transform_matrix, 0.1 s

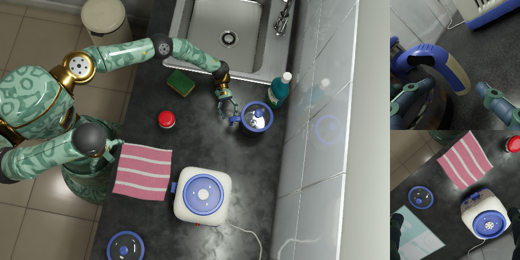R 356 44 434, 0 0 -100, 0 100 0, 83, tips 0 -50 96, 0 49 97. L 449 449 58, 80 -57 -19, -55 -57 -60, 35, tips 0 23 96, 0 -23 97. Camera 636 50 1343, -18 20 -96, 72 69 1
right matrix: -1.000 0.000 -0.001 0.356 0.000 1.000 -0.002 0.044 0.001 -0.002 -1.000 0.434; gripper: 0.083; thumb: 0.000 -0.050 0.096; index: 0.000 0.049 0.097
left matrix: -0.232 -0.554 0.799 0.449 -0.591 -0.572 -0.568 0.449 0.772 -0.605 -0.194 0.058; gripper: 0.035; thumb: 0.000 0.023 0.096; index: 0.000 -0.023 0.097

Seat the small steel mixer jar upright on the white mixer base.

left matrix: -0.231 -0.554 0.800 0.460 -0.591 -0.573 -0.567 0.441 0.773 -0.604 -0.195 0.055; thumb: 0.000 0.023 0.097
